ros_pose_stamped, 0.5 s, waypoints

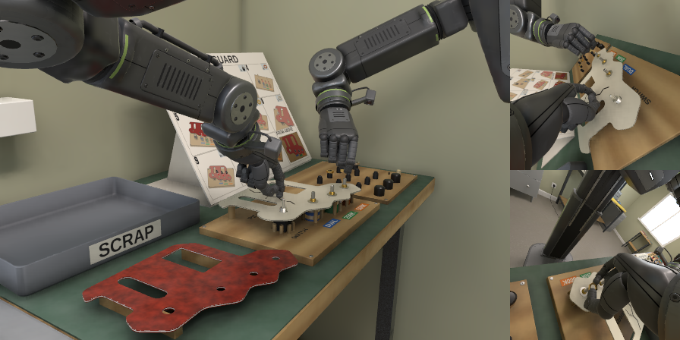R 463 -123 55, -6 4 -100, -82 57 7, 3, tips 15 27 90, 15 48 91, 5 38 52, -8 36 47, -18 35 43. L 473 59 35, 14 0 -99, -38 92 -5, 0, tips 27 -66 80, 24 -92 101, 5 -33 54, -8 -32 50, -19 -32 46. Base. Camera -68 461 273, 78 -57 -26, -59 -81 1
right_pose: {position: {x: 0.4632, y: -0.1232, z: 0.0548}, orientation: {x: 0.463, y: -0.885, z: -0.032, w: 0.017}}
right_gripper: {position: 0.0034}
right_thumb: {thumb_x: 0.0148, thumb_y: 0.0267, thumb_z: 0.0902}
right_index: {index_x: 0.0155, index_y: 0.0478, index_z: 0.0908}
right_middle: {middle_x: 0.0055, middle_y: 0.0376, middle_z: 0.0524}
right_ring: {ring_x: -0.0084, ring_y: 0.0360, ring_z: 0.0466}
right_little: {little_x: -0.0182, little_y: 0.0348, little_z: 0.0427}
left_pose: {position: {x: 0.4735, y: 0.0587, z: 0.0348}, orientation: {x: -0.196, y: 0.978, z: -0.013, w: 0.070}}
left_gripper: {position: 0.0000}
left_thumb: {thumb_x: 0.0275, thumb_y: -0.0657, thumb_z: 0.0798}
left_index: {index_x: 0.0242, index_y: -0.0924, index_z: 0.1012}
left_middle: {middle_x: 0.0046, middle_y: -0.0333, middle_z: 0.0541}
left_ring: {ring_x: -0.0083, ring_y: -0.0319, ring_z: 0.0496}
left_little: {little_x: -0.0185, little_y: -0.0320, little_z: 0.0459}
base: {forward: 0.0000, left: 0.0000, turn_left: 0.000}

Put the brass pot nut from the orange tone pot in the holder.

right_pose: {position: {x: 0.4874, y: -0.1359, z: 0.0721}, orientation: {x: 0.157, y: -0.986, z: 0.052, w: -0.004}}
right_gripper: {position: 0.0002}
right_thumb: {thumb_x: 0.0158, thumb_y: 0.0327, thumb_z: 0.0882}
right_index: {index_x: 0.0161, index_y: 0.0431, index_z: 0.0890}
right_middle: {middle_x: 0.0055, middle_y: 0.0377, middle_z: 0.0531}
right_ring: {ring_x: -0.0085, ring_y: 0.0362, ring_z: 0.0463}
right_little: {little_x: -0.0179, little_y: 0.0348, little_z: 0.0427}
left_pose: {position: {x: 0.4731, y: 0.0622, z: 0.0237}, orientation: {x: -0.193, y: 0.979, z: 0.013, w: 0.069}}
left_gripper: {position: 0.0003}
left_thumb: {thumb_x: 0.0275, thumb_y: -0.0658, thumb_z: 0.0796}
left_index: {index_x: 0.0242, index_y: -0.0724, index_z: 0.1062}
left_middle: {middle_x: 0.0046, middle_y: -0.0333, middle_z: 0.0540}
left_ring: {ring_x: -0.0084, ring_y: -0.0320, ring_z: 0.0495}
left_little: {little_x: -0.0184, little_y: -0.0316, little_z: 0.0463}
